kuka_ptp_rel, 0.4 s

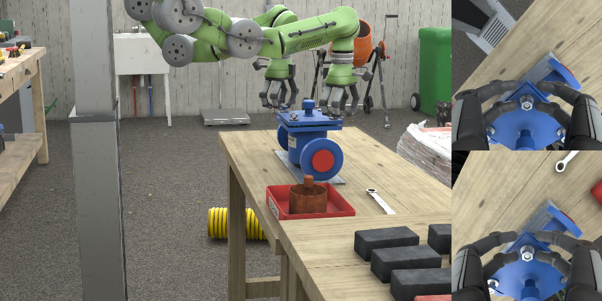R joints -16 5 50 46 136 126 -71, 543 -65 962, 0 0 -100, -74 -67 0, 26, tips 18 -21 131, 18 21 131, -18 22 131, -18 -21 131. L joints -21 -20 46 86 120 148 6, 405 74 964, 0 0 -100, 71 70 0, 26, tips 18 21 131, 18 -21 131, -18 -21 130, -18 21 131. Torso joints 839. Base. Camera 0 -1634 1315, 14 95 -26, 99 -14 -1

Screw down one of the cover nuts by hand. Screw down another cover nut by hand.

R: PTP_REL {A1 -0.71, A2 -1.63, A3 5.03, A4 0.00, A5 -3.63, A6 5.64, A7 -2.90}
R: GRIP(26.1)
L: PTP_REL {A1 -0.46, A2 -1.43, A3 7.40, A4 -3.34, A5 -5.52, A6 6.56, A7 -5.06}
L: GRIP(26.3)
